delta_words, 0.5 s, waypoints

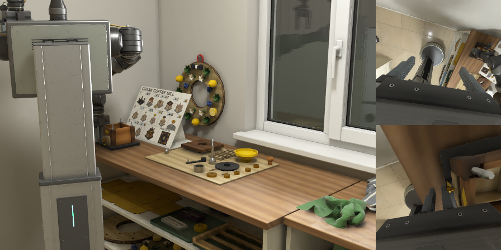R -456 616 2335, 0 100 0, 79 0 62, 16. L -731 102 2084, 0 100 0, 72 0 69, 110. Base. Camera 666, 0 23 97, 100 1 0

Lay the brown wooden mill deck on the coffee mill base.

R left 3 up 1 near 2 L left 1 B500500500
